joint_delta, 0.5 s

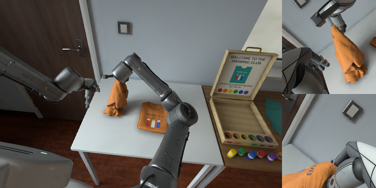R joints 75 37 -43 88 -140 80 -133, 751 -39 260, 25 3 -97, 96 12 26, 0, tips 17 40 136, 27 54 136, 8 57 137, -11 52 132. L joints 151 41 -146 134 62 -30 126, 557 77 277, 0 0 -100, -100 0 0, 104, tips 9 10 133, 25 -112 135, 6 -113 135, -11 -113 131. Torso joints 633. Base. Camera 25 -223 863, 71 7 -70, 13 -99 4

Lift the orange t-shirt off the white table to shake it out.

R519505509505507512501500t505536484i493480491m498488494r500500500 L452598537518449461513500 B500500500
